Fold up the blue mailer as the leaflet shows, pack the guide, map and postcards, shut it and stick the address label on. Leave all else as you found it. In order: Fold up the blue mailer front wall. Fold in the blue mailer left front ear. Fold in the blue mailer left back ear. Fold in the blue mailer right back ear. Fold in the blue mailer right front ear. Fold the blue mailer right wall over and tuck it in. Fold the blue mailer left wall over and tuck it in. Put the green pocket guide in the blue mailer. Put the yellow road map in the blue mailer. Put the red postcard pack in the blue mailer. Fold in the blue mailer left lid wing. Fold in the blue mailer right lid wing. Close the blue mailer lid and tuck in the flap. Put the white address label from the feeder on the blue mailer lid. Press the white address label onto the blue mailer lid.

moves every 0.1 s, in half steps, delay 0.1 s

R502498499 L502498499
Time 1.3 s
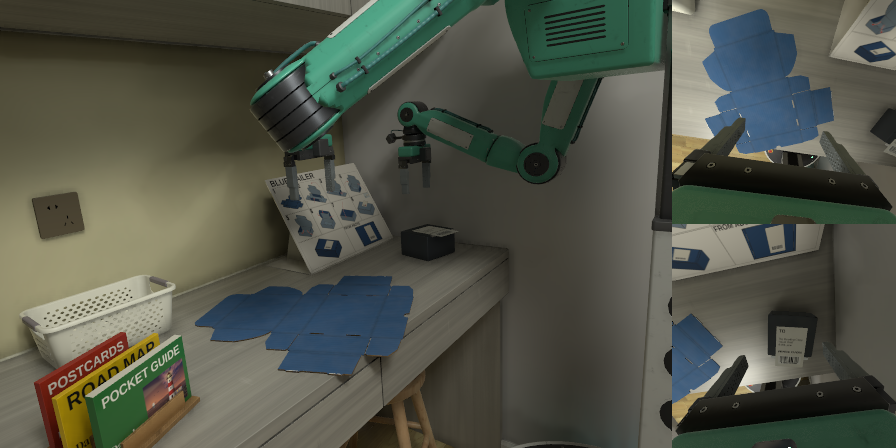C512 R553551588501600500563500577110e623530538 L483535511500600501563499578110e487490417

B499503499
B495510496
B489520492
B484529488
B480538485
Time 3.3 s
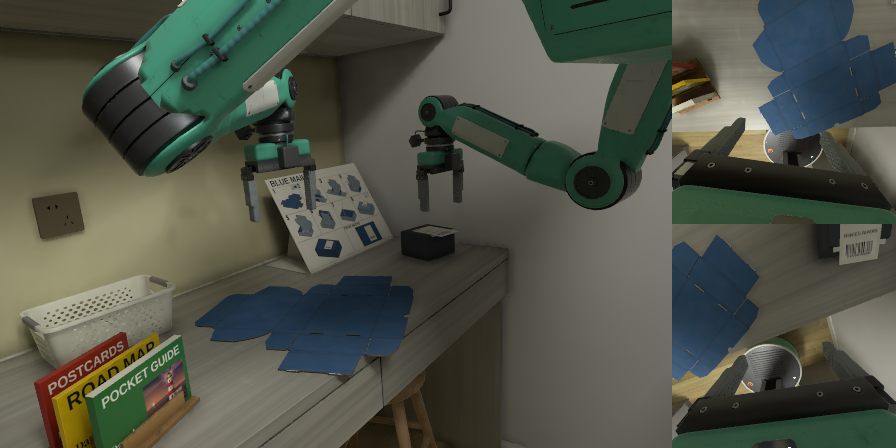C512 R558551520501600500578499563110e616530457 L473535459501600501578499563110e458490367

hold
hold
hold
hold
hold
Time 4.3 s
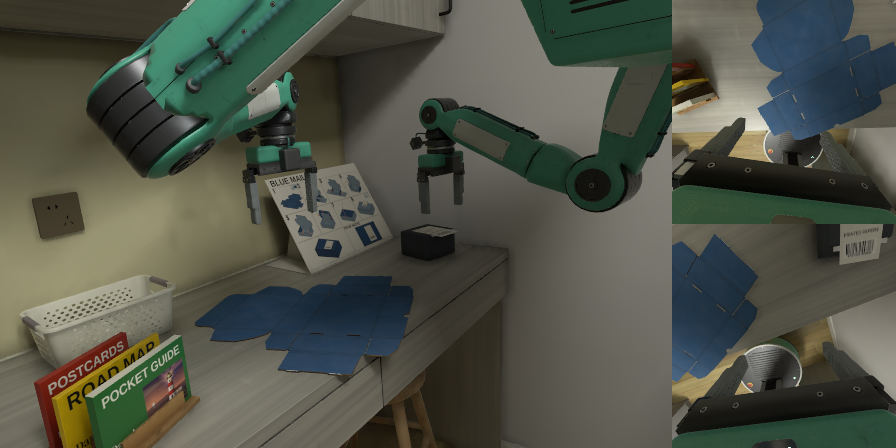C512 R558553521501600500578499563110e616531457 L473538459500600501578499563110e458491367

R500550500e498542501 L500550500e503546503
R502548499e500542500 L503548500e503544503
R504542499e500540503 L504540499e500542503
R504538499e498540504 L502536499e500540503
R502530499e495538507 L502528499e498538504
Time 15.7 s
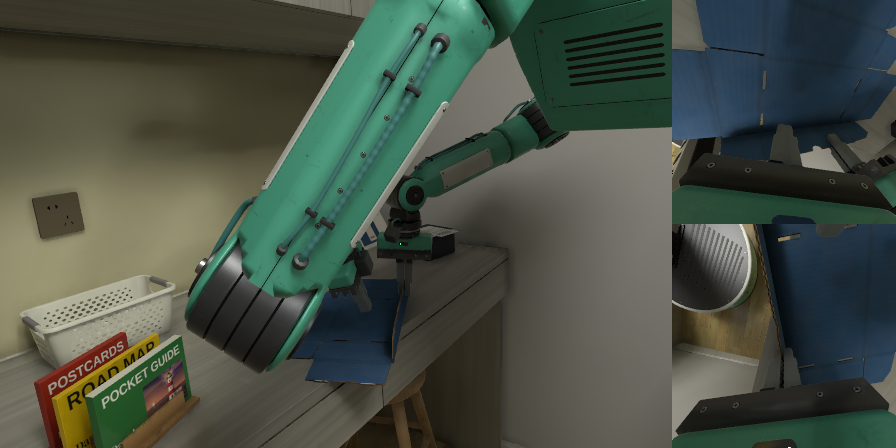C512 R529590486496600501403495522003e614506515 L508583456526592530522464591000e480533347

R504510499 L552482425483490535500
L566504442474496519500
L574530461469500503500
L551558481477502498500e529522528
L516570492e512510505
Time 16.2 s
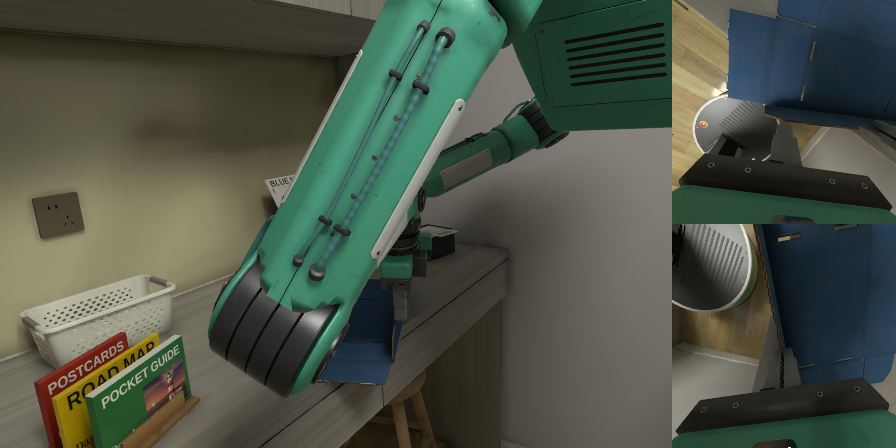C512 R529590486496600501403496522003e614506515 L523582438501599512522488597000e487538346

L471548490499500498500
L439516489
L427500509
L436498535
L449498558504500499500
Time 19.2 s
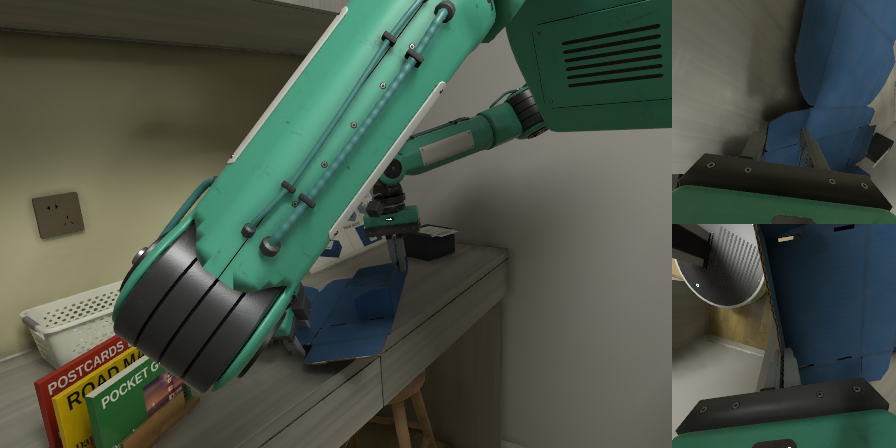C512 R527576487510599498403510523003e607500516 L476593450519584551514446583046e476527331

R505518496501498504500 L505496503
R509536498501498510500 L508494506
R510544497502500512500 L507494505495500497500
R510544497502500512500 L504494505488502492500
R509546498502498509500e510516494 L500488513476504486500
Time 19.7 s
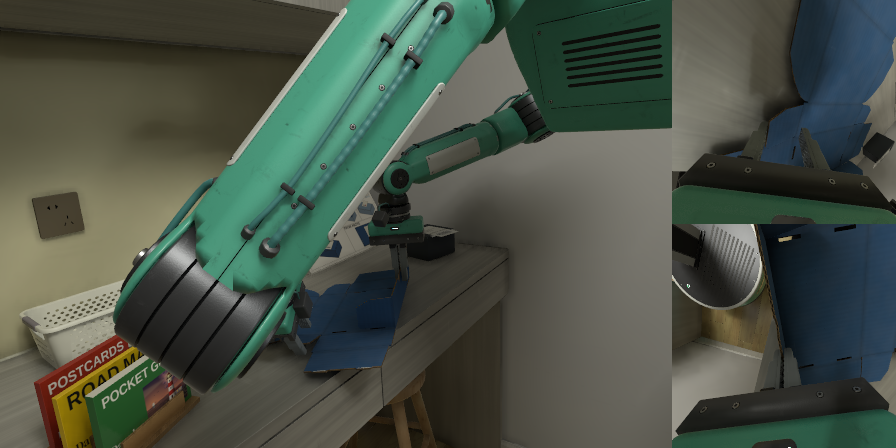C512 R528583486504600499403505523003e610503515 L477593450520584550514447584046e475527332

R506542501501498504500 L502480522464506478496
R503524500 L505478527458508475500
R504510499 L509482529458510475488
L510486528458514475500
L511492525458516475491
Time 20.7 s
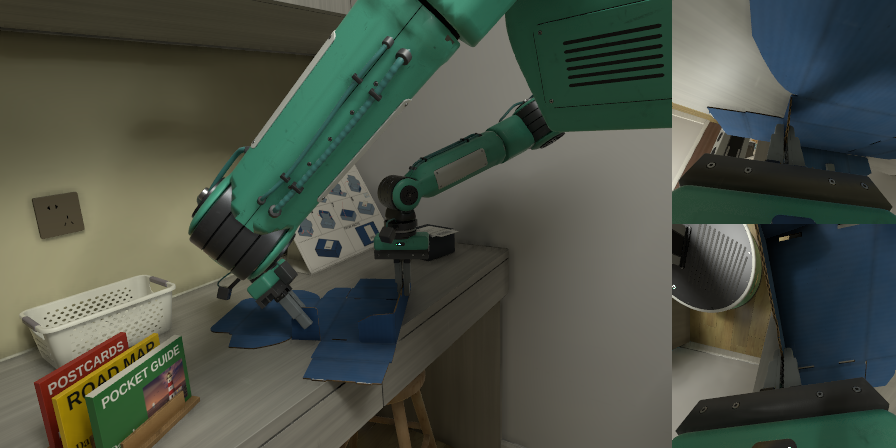C512 R528590486500600500403500523003e612505514 L479590459559579487522499597003e473523380

hold
hold
L507502496504500520500
L513498494509500542500
L516496492511500551500
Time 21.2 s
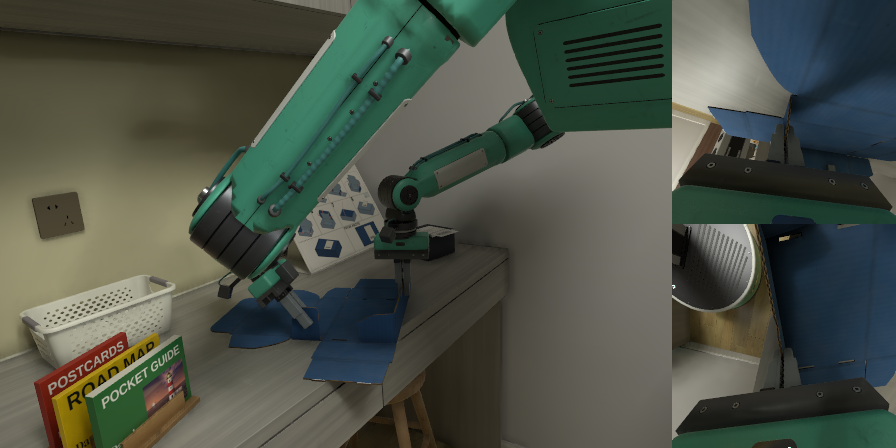C512 R528590486500600500403500523003e612505514 L480590459555582487523500597002e472523378

L516498494513500549500e485496460
R503510497500504500500 L513500500513504549500
R502510496500510500500 L508500509514510548500
R501510494499516498500 L501502517515518550500
R498510494499520498500 L496502524518522550500
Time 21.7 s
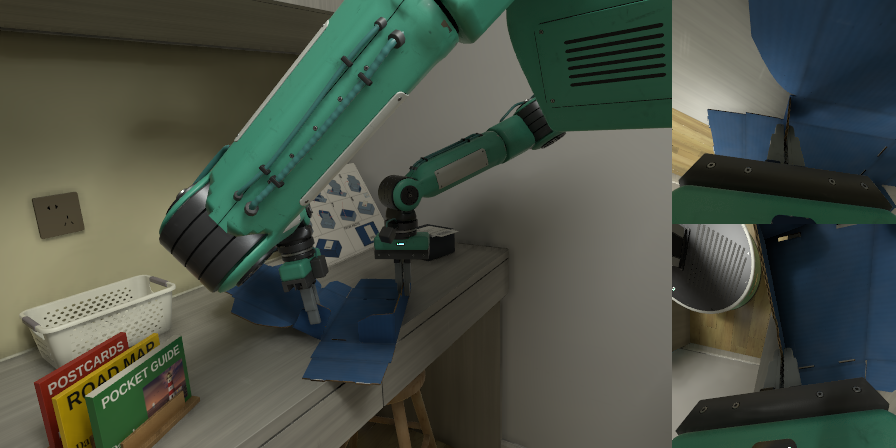C512 R528590486499600500403500526003e612506514 L483589459512599496525501597002e469522369

R496510493500524500500 L493504529520526549500
R496510493500528500500 L491506533521530547500
R495510491500530500500 L490508535524532545500
R494510492500530500500 L490510532526532544500
R494510492499526498500 L492510528529528544500e504506492
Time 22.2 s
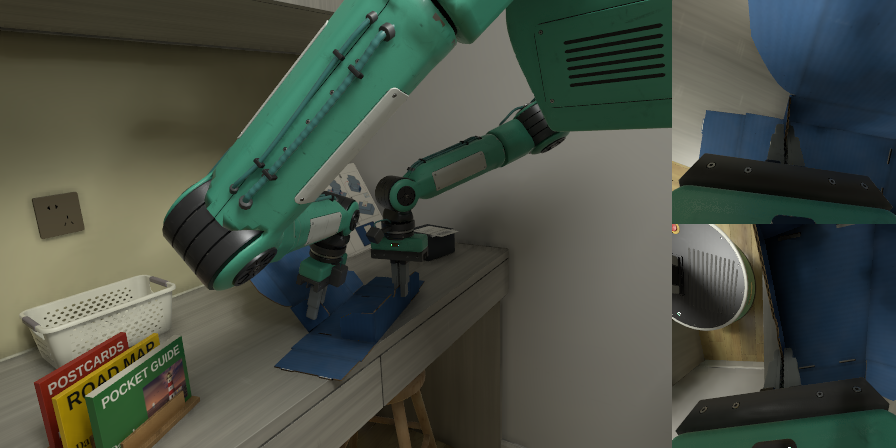C512 R527590485500600500412500547003e611508512 L480589467469594515546501589002e470522370

R494510492499522498500 L495512522530524542500
R495510494500518500500 L498512517530520542500
R498510494500512500500 L504512507529514538500
L507512502522508526500
L506514501512504514500
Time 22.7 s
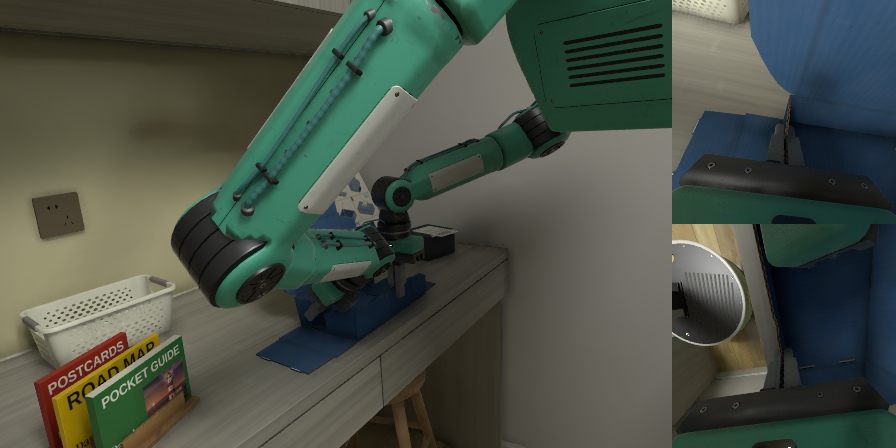C512 R525590484500600500421500562003e610510511 L478592472442567545561500579002e473527366

R502510496 L506512501504502505500
hold
hold
R502506496499502498513
R500496497499502498532
R501460502499506498500
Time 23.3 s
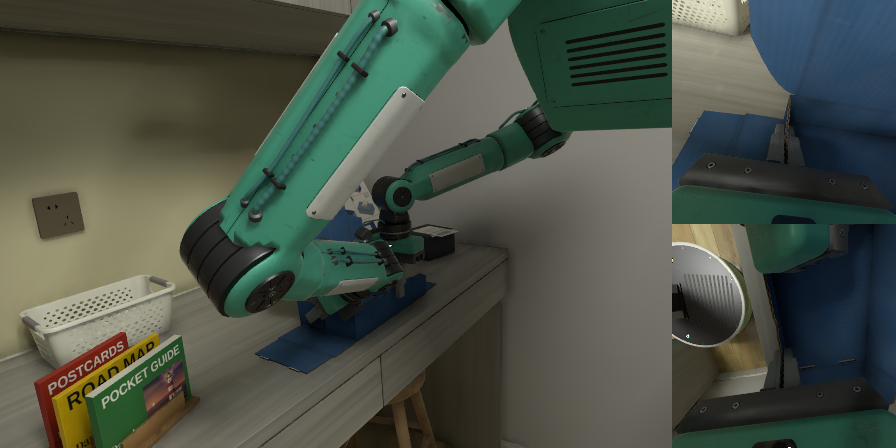C512 R525590484499600500422499562003e610510511 L479592472438562549562500578002e474528365

R505422512497512500540
R511428538495532504540e529470528
R519466560492552506540
R521494569490562506525
R519502570490562506518
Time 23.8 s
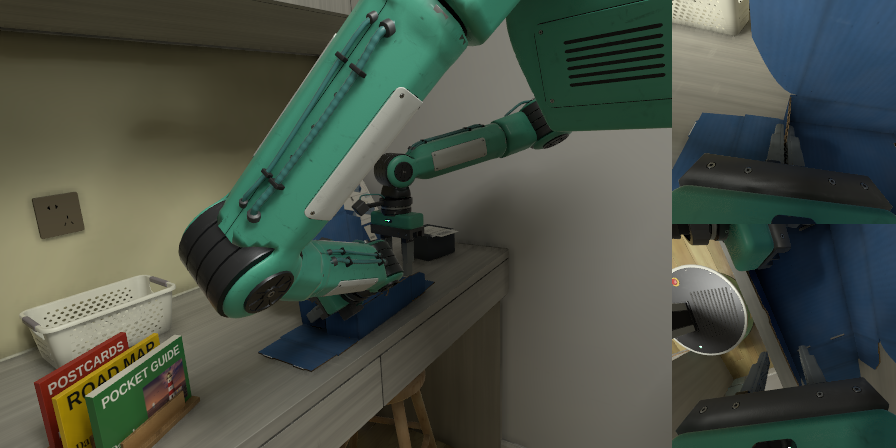C512 R527578491497600498438500578051e617506515 L479592472439561550563499577002e474528365

R518502571490560506500
R518502571492560506511
R518502571492560506500
R518500571492560506511
R518500571492560506500e534500503
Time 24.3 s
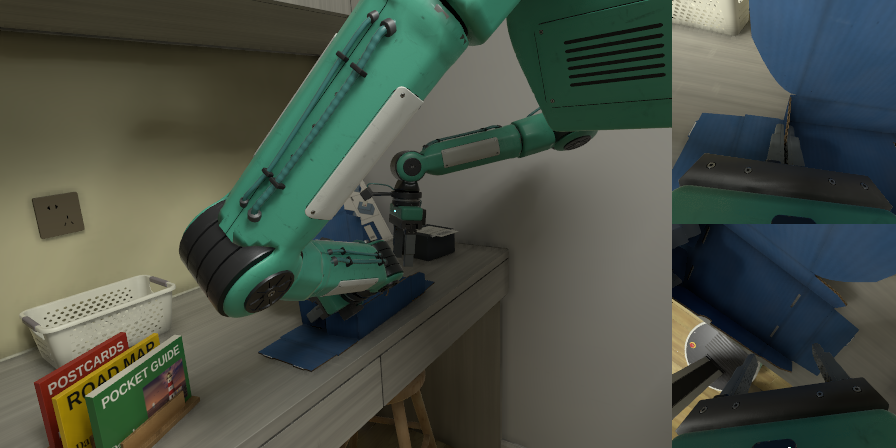C512 R532579511488599493491506599080e630508516 L479592472439561550563499577002e474528365

R518500571491560508511e531498503
R516502570491560508500
R515504571491558505507
R503516576493552504500
R487534578494542505500
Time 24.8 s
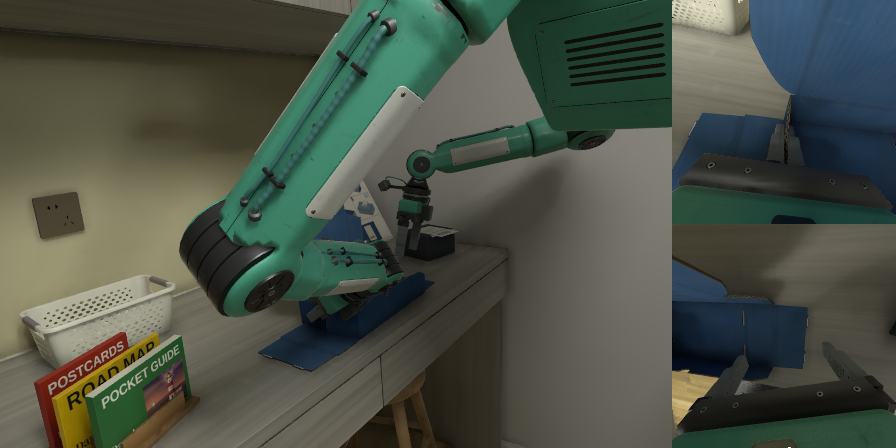C512 R536580530478597494545516588109e638508517 L479592472439561550563499577002e474528365

R465554568498524504500
R451562554
R465540529
hold
hold
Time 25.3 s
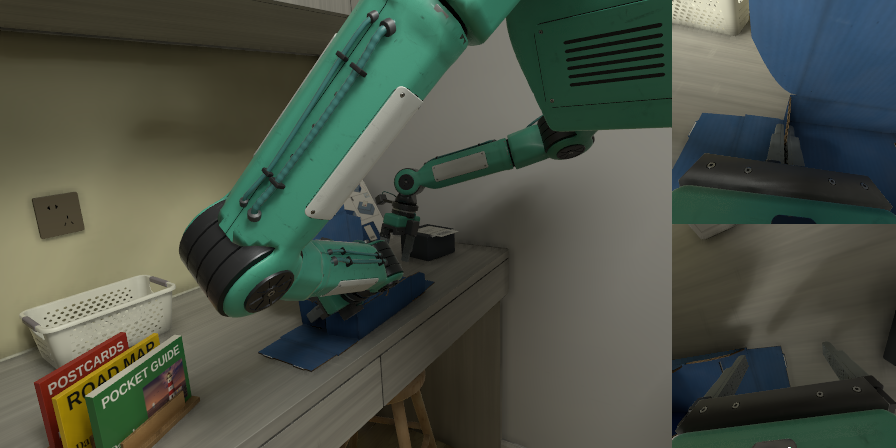C512 R529591547475597496562520576109e625512513 L479592472439561550563499577002e474528365

R500498497
hold
hold
hold
hold
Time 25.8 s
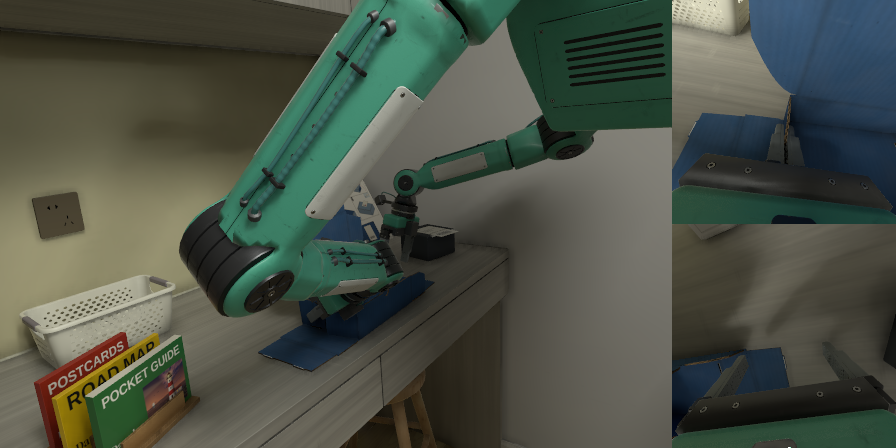C512 R529592547474597497562519577109e625512513 L479592472439561550563499577002e474528365

hold
R499498498
R497498500
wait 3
R476502512500498500500
R453504521500494500500
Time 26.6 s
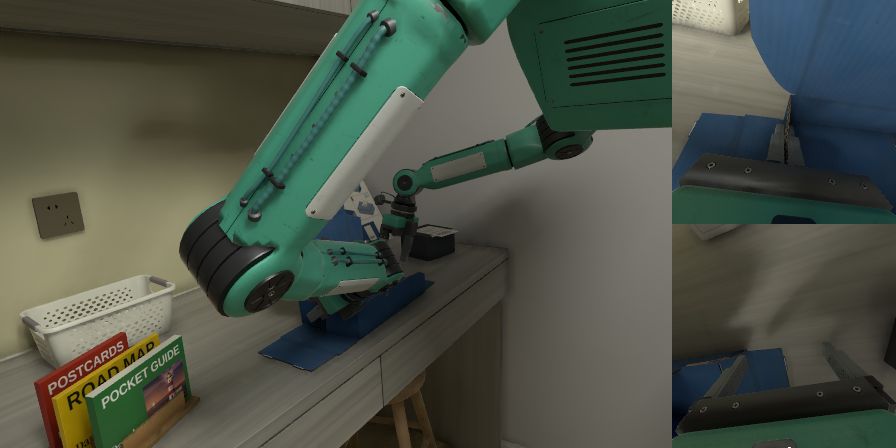C512 R528592547475597496561519577109e624512513 L479592472439561550563499577002e474528365

R444502502
R458502478501498502500
R497500471508500509500e530510501
R535498471515504518500e594518510
R550498466519506523500e616522505
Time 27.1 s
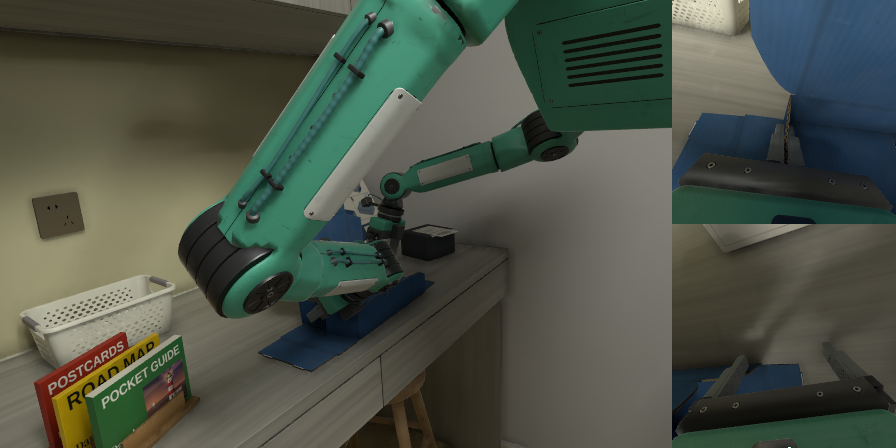C512 R520593545470595500559519579109e616512511 L479592472439561550563499577002e474528365

R539498457519506523500e600522495
R524498444516504516500
R510500437512502505500
R497502434509500498500
R487506435506500495495
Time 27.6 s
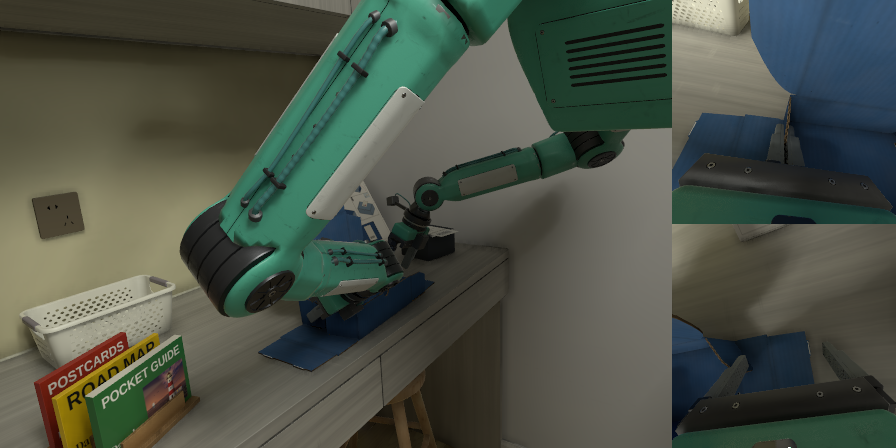C512 R527592532458590515560515579109e639518510 L479592472439561550563499577002e474528365

R477508438506500495500
R468506446506498495489
R456504456
R445502468502500499491
R436500483e433502488
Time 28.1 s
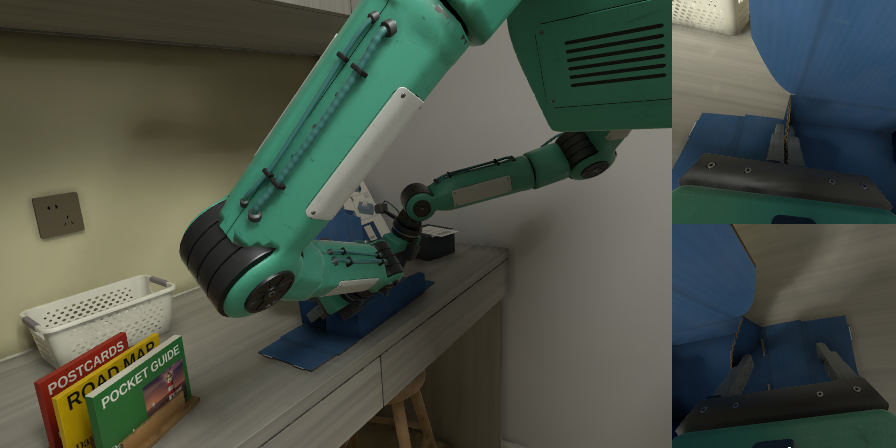C512 R519594518461590519560509580084e632523505 L479592472439561550563499577002e474528365

R438498494
R462496501
R489498499
R500498500
R507498499500500500511
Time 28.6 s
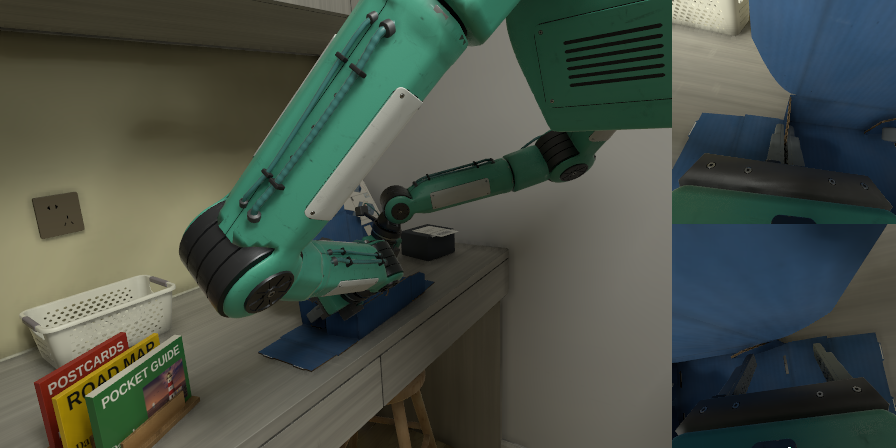C512 R508594517462590519560509580084e620523503 L479592472439561550563499578002e474528365

R538498502
R570496506500500500479
R570490515
R548482520498500501460
R531476518497500503478
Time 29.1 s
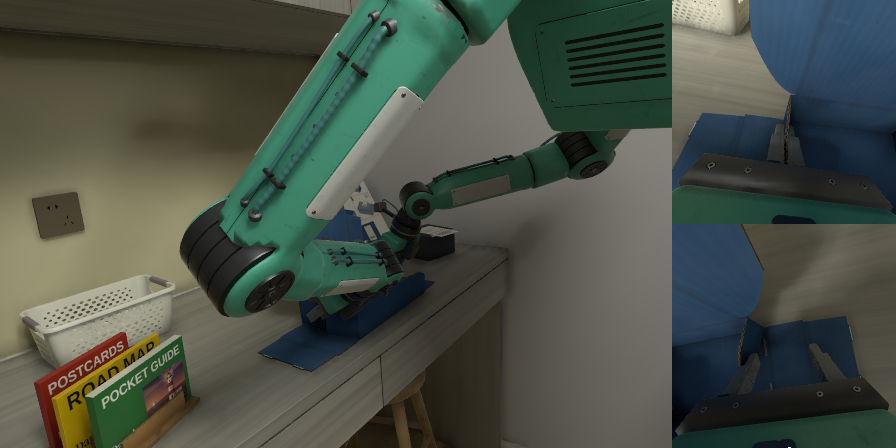C512 R521592519461590519560509580064e631523505 L479592472439561550563499578002e474528365

R524474514497500503476
R519470505
R516466494496500498483e514482517
R525468471489498483500e500476518
R536472452483496470500
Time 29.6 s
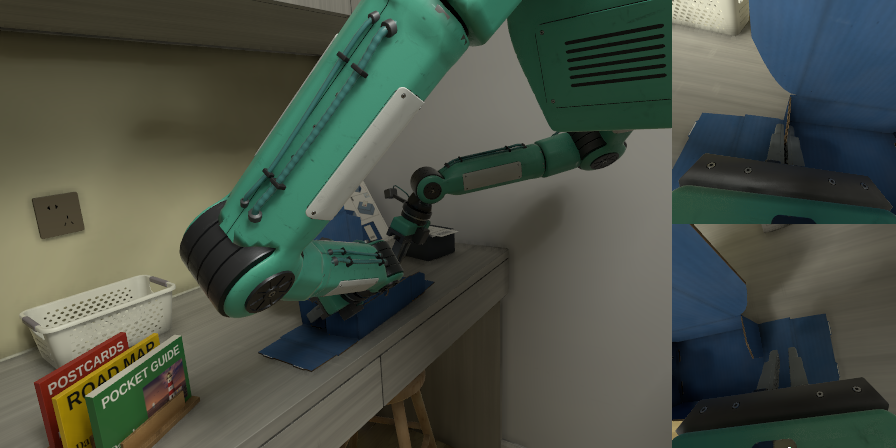C512 R527584520462591515560512579014e639519509 L479592472439561550563499578002e474528365

R525484461486496477500
R508494485
R502500496497500497500
hold
hold
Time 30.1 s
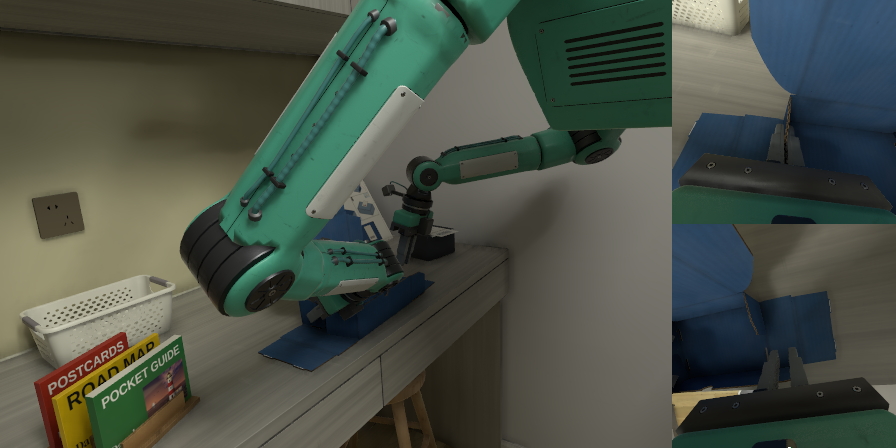C512 R531582514474596507560510580014e638516511 L479592472439561550563499578002e474528365

R525490471489498483486
R555486444482496469500
R568504444483496470500
R567530455486498480500
R545556476491498489500
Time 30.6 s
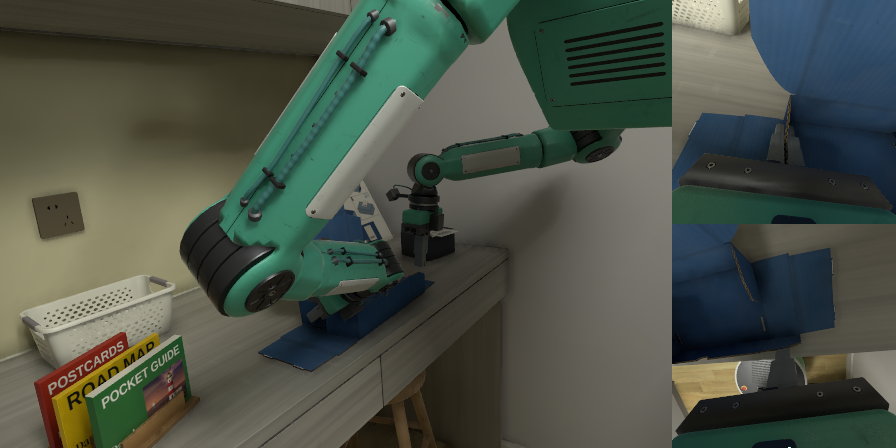C512 R542582504491600496560509580000e638515512 L479592472439561550563499578002e475528365

R515568496
R485548526e473508496
R464518548
R444500542
R430498519
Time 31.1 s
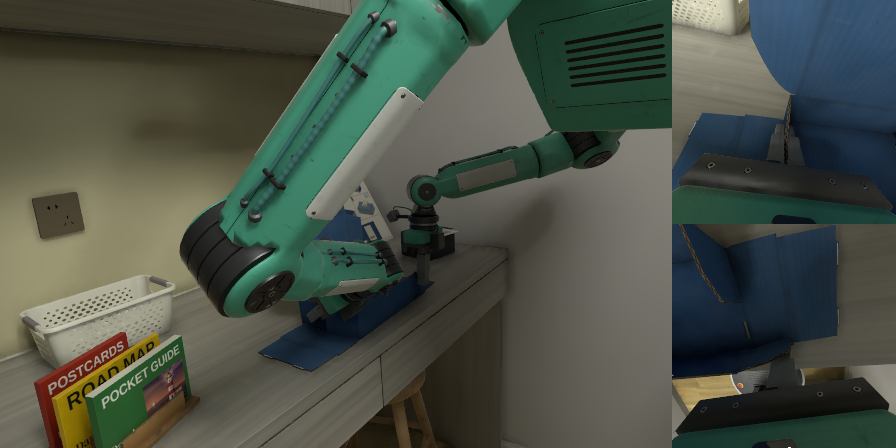C512 R541593509495600493559509580000e636518510 L479592472439561550563499578002e474528365

R424498496495502504500
R425498476489502509500
R440500453485500513500
R460500437482500515500
R488498429483500514500
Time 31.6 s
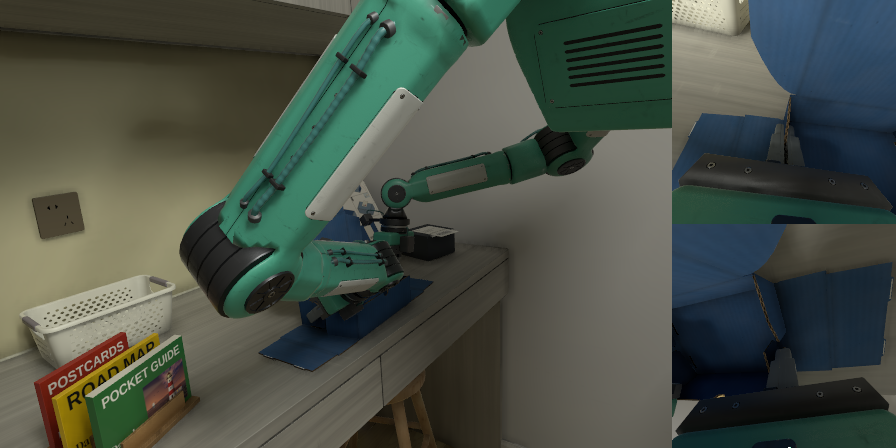C512 R523594503488598484559520578000e621520506 L479592472439561550563499578002e474528365

R508496428486500512500e528516490
R511498454492500506500
R505498491
R495492538508500494500
R493482579514500488500
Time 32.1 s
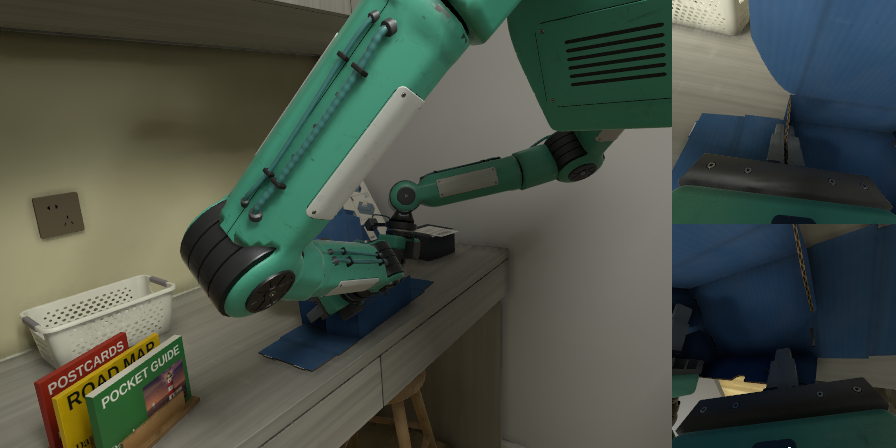C512 R523593493482595476557530576000e625523503 L479592472439561550563499578002e475528365

R509468592512500490500
R529460591509500492500
R542462590
R545470588500500503500
R547484588497500505500
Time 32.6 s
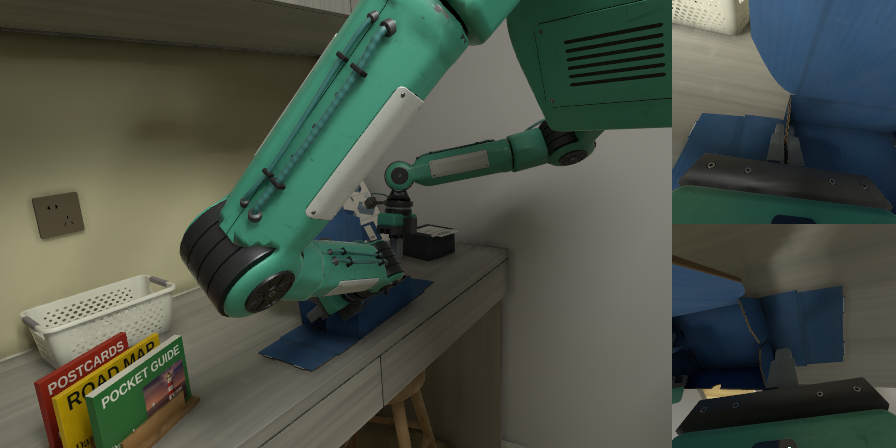C512 R529584518488598484559520578000e624515510 L479592472439561550563499578002e475528365

R546496589496502508500e535482517
R543514586494502515500e535490510
R540524579494502518500
R526518546496502511500
R510506515
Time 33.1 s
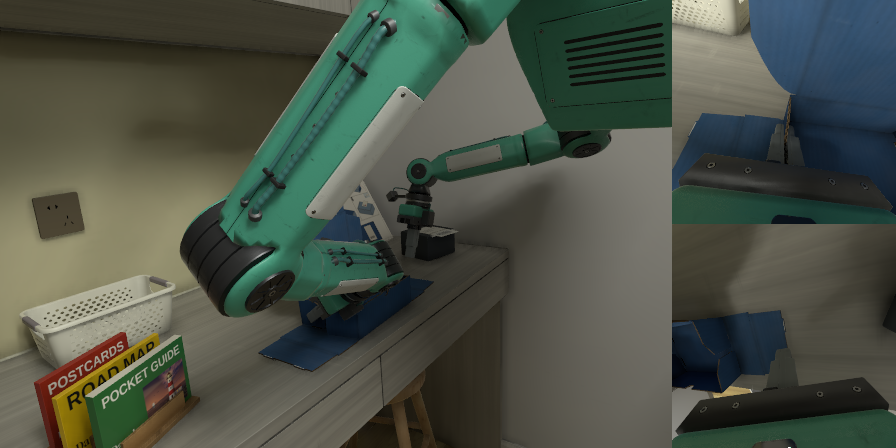C512 R541587540477595480557530576000e635512514 L479592472439561550563499578002e474528365

R499500498501500502500
R497498497
hold
hold
hold
R495512504501500502500 L501510494504500499500
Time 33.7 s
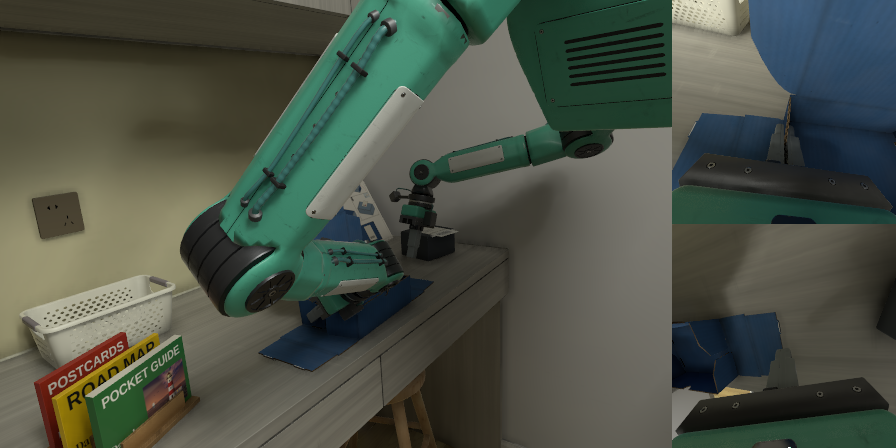C512 R541587541476595480557531576000e636512514 L479592472439561550563499578002e474528365

R492526509 L501510494509500495500
R492532509503500503500 L499510493510500494500e495500488
R491530508504502505500 L499508493512500493500e495498488
R490518498 L501508494512500493500
R490504488 L501508494510500494500
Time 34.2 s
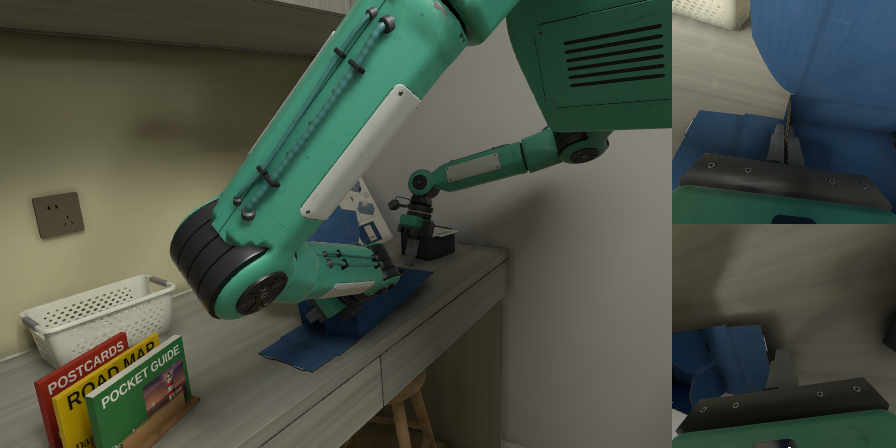C512 R539594543473595481556531577000e633515512 L479592472442561555563490577002e473527363

R488502479495500507500 L501508494507500496500
R483500473492502515500
R481476471491504518500 L503508497498498504500
R480450470493504516500 L503508497492498506500
R477444467500504513500 L504508499491500508500
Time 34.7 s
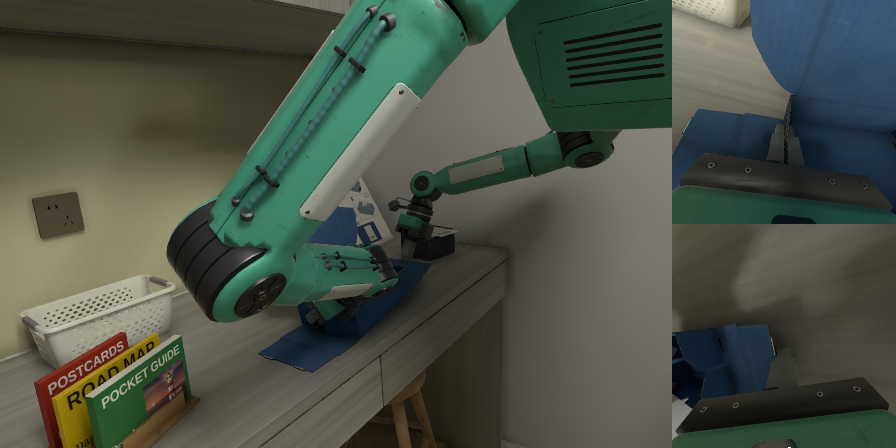C512 R535591538463590477554540574000e634517510 L479592472443561555563488577002e473527361

R472448461509506511500 L504510499491500508500
R470458458516506507500e514496504 L502510499492500506500
R464468454518506503500e501498502 L502510499492500506500
R462474451518506503500e490502498
R460476452521504503512 L502510496500500503500
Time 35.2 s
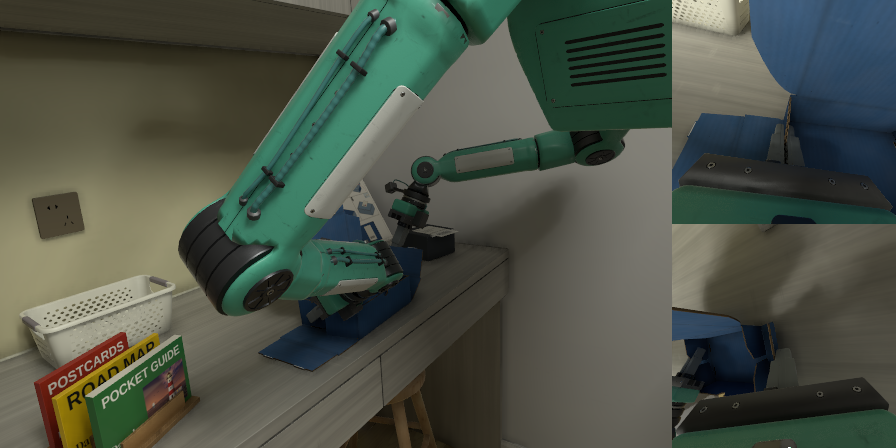C512 R527579528456589490556536575000e640517511 L479592472439561550563499578002e474528365

R460480452521504503500
R458490449518504503538
R462506454514502504500
R469524463509502505540
R481540477505502503540
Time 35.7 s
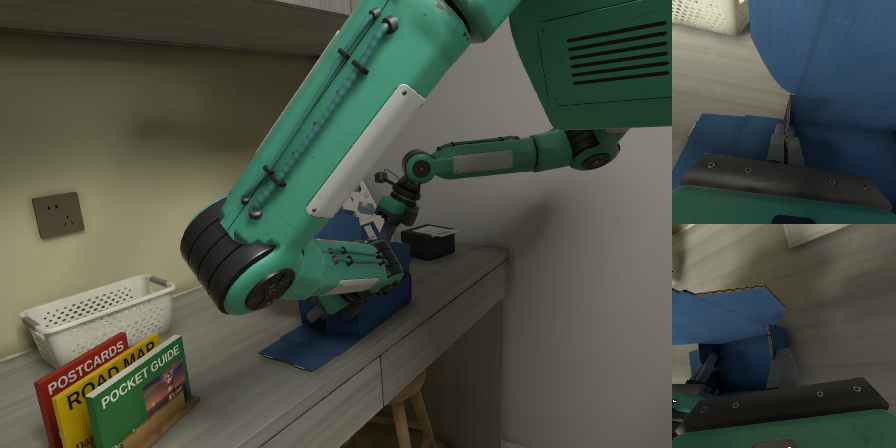C512 R517574516453588506557525578000e636519509 L479592472439561550563500578002e474528366

R483554480503500503540
R482534484503500503520
R479522478503500500493
R483518480506500498500
R488520486510500494488
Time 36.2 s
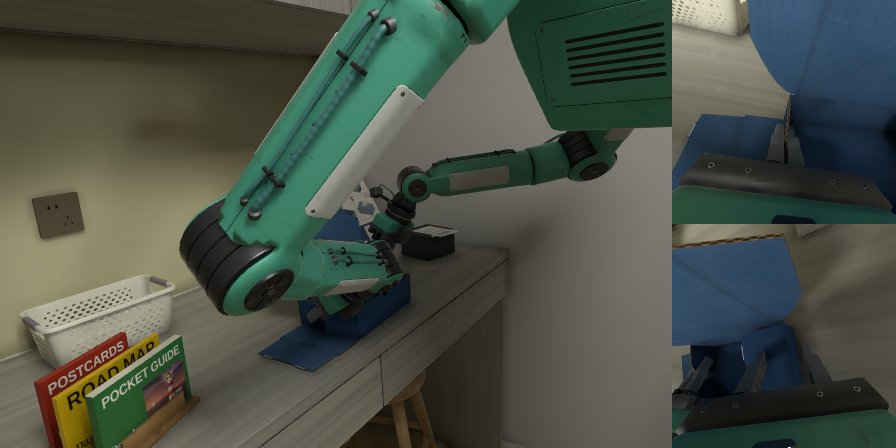C512 R513582511452587509558524578045e632524504 L479592472439561550563500578002e474528365

R496522495512500490500
R499522498514500488496
R501524502515500487500
R503528503515500487503
R500544503514500488500
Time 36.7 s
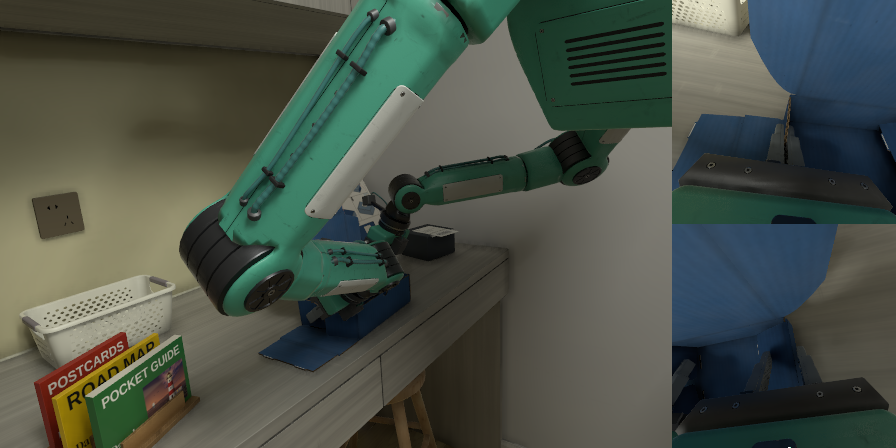C512 R512587510460589520559509580038e626525502 L479592472438561550563500578002e474528365

R498554507514500491486e471508487
R502538509
R507512512503500497474
R509502511
R509500511500500500478
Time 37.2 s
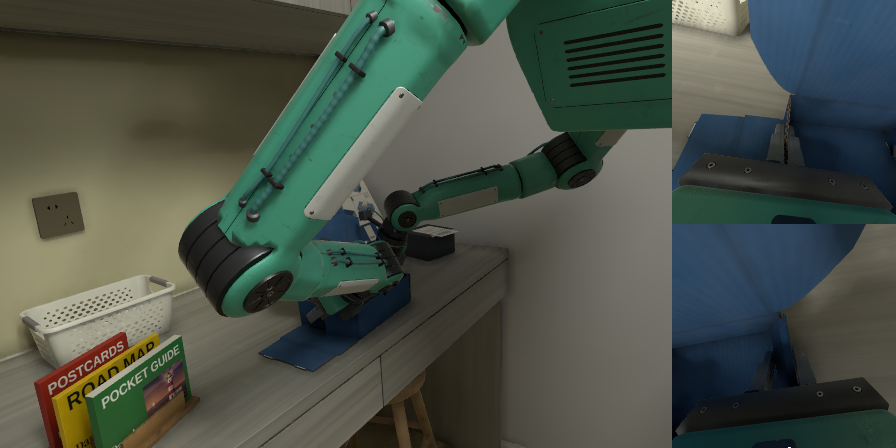C512 R512596512464590526559500581025e622527500 L479592472439561550563499578002e474528365

R510502512
R506502508
hold
hold
R504502505499502498495
hold
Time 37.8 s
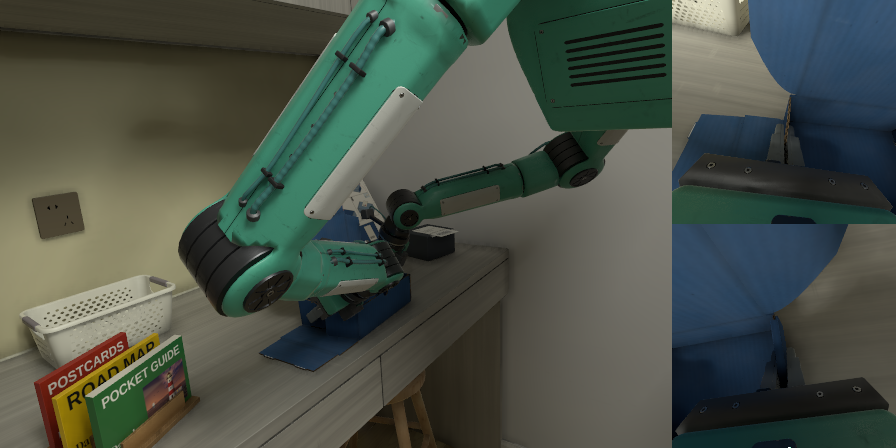C512 R513595513464590526559500581009e623526500 L479592472439561550563499578002e474528365

hold
hold
R504504505508502509504
R504506505515502521500
R505510503520502527500
R507514502519502529500
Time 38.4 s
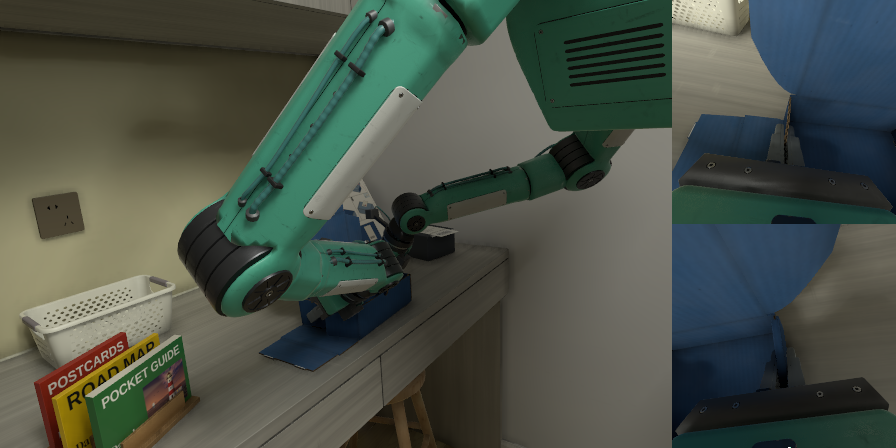C512 R513595514456584532559500581009e626528499 L479592472439561551564499577002e474528365

R509520498514500520500
R510526497507500512500 L499510496
R510530497504500507504
R512532495503500503500
R512532495
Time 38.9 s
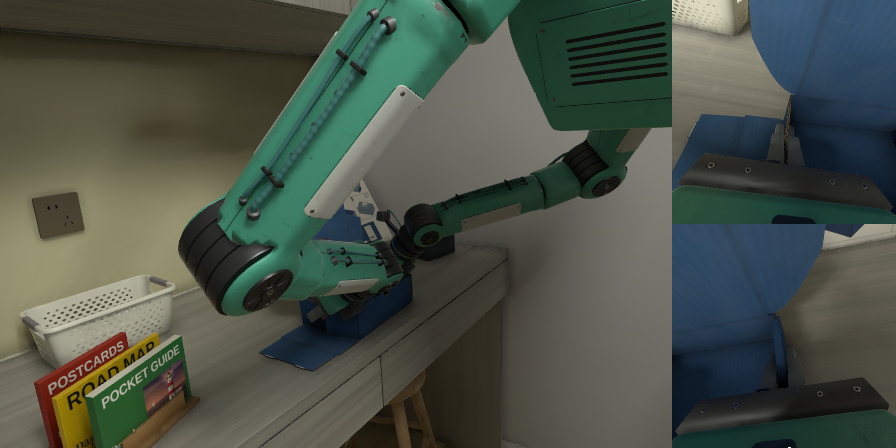C512 R512595514447575539559500581010e631532495 L479592472440561551564499577002e474528365

hold
hold
hold
hold
R510520497503500503490
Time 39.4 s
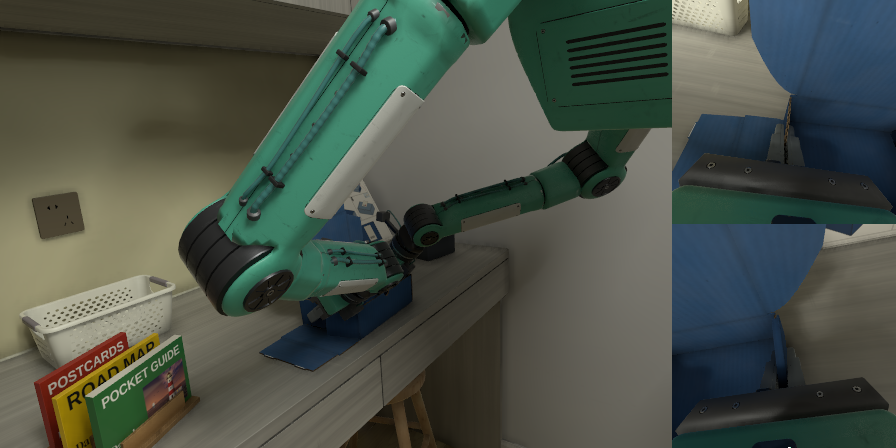C512 R512596514447575539559500580009e631532495 L479592472440561551564499577002e474528365

R513512497
R520510499503502503500 L504510502498500501500
R525510502503504503500 L506510508500502503500
R528510508503504503500 L510510512500502503500
R526510509503502503500e523498502 L510510512500502503518
